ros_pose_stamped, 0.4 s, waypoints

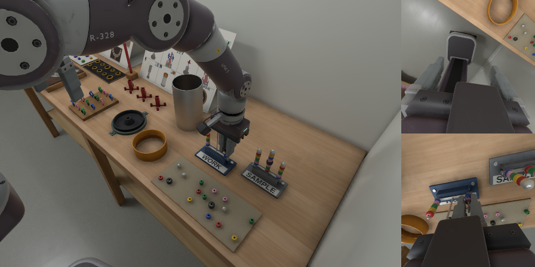R 507 -412 73, -1 0 -100, -34 -94 0, 13. L 347 -54 293, 0 0 -100, 0 -100 0, 94. Base. Camera 50 -518 592, 66 27 -70, 37 -93 -1
right_pose: {position: {x: 0.5067, y: -0.4118, z: 0.0733}, orientation: {x: 0.985, y: -0.172, z: -0.004, w: 0.000}}
right_gripper: {position: 0.0131}
left_pose: {position: {x: 0.3467, y: -0.0536, z: 0.2929}, orientation: {x: -1.000, y: 0.000, z: 0.001, w: 0.001}}
left_gripper: {position: 0.0940}
base: {forward: 0.0000, left: 0.0000, turn_left: 0.000}

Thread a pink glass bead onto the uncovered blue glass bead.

right_pose: {position: {x: 0.5064, y: -0.4114, z: 0.0626}, orientation: {x: 0.985, y: -0.172, z: 0.001, w: 0.001}}
right_gripper: {position: 0.0281}
left_pose: {position: {x: 0.3464, y: -0.0535, z: 0.2930}, orientation: {x: -1.000, y: 0.000, z: 0.001, w: 0.001}}
base: {forward: -0.0001, left: 0.0000, turn_left: 0.000}
